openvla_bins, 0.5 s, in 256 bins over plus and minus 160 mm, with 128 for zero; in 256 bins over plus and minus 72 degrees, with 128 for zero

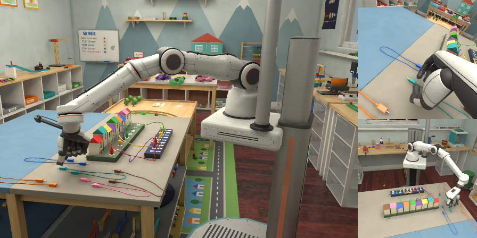R -480 181 1263, -30 92 25, 0 -26 97, 9, tips 24 45 155, 25 89 157, 9 62 105, -14 57 94, -30 56 84. Base. Camera 1338, 2 -96 -28

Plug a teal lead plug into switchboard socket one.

127 138 130 129 125 128 16 128 128 128 128 128 128 128 128 128 128 128 128 128 128 128 128 128 128
